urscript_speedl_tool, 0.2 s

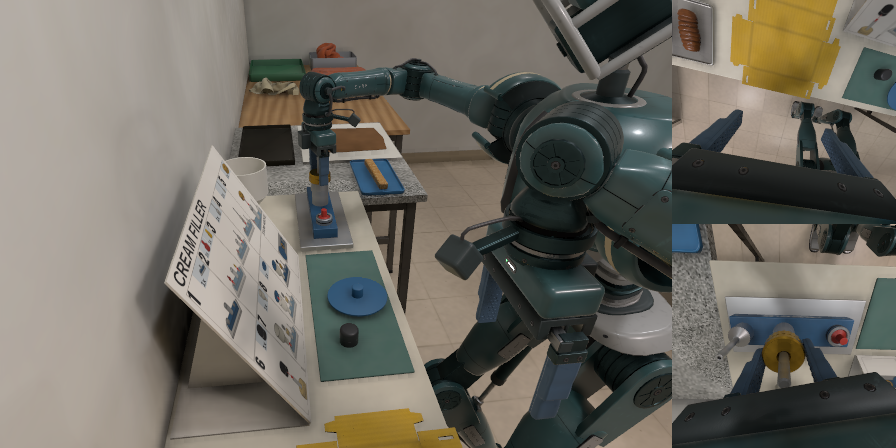R -40 453 1011, 0 100 0, 37 0 -93, 51. L 172 331 320, 0 100 0, -12 0 99, 110. Base. Camera 567, 0 50 86, 100 0 0

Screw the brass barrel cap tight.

speedl(in_tool([-0.001, -0.003, 0.001, -0.01, -0.02, 2.03]), a=5) # right
rq_move(158) # right
speedl(in_tool([0.000, 0.000, 0.000, 0.00, 0.00, 0.00]), a=5) # left
rq_move(0) # left
set_base([0.000, 0.000, 0.00])
